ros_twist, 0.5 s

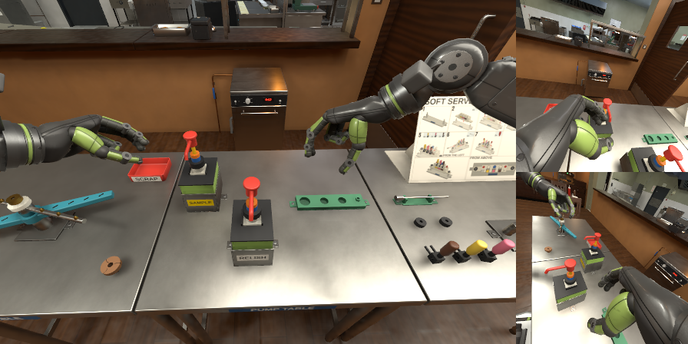R 451 -97 1152, -27 21 -94, 62 78 0, 60, tips 15 9 124, 24 84 126, 6 84 126, -10 40 66, -22 39 60. L 412 275 1174, 23 -73 -64, -96 -29 -1, 30, tips 15 -24 124, 23 -69 126, 6 -69 125, -10 -40 66, -22 -39 59. Base. Head 6 44. Camera 104 8 1434, 72 7 -69, 10 -100 0

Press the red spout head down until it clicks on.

right_twist: {linear: {x: 0.001, y: -0.006, z: 0.002}, angular: {x: 0.00, y: 0.01, z: -0.02}}
right_gripper: {position: 0.060}
right_thumb: {thumb_x: 0.000, thumb_y: 0.000, thumb_z: 0.000}
right_index: {index_x: 0.000, index_y: 0.000, index_z: 0.000}
right_middle: {middle_x: 0.000, middle_y: 0.000, middle_z: 0.000}
right_ring: {ring_x: 0.000, ring_y: 0.000, ring_z: 0.000}
right_little: {little_x: 0.000, little_y: 0.000, little_z: 0.000}
left_twist: {linear: {x: 0.000, y: 0.001, z: 0.000}, angular: {x: 0.00, y: 0.00, z: 0.00}}
left_gripper: {position: 0.031}
left_thumb: {thumb_x: 0.000, thumb_y: 0.000, thumb_z: 0.000}
left_index: {index_x: 0.000, index_y: 0.000, index_z: 0.000}
left_middle: {middle_x: 0.000, middle_y: 0.000, middle_z: 0.000}
left_ring: {ring_x: 0.000, ring_y: 0.000, ring_z: 0.000}
left_little: {little_x: 0.000, little_y: 0.000, little_z: 0.000}
cmd_vel: {linear: {x: 0.000, y: 0.000}, angular: {z: 0.000}}
head: {pan: 0.00, tilt: 0.00}
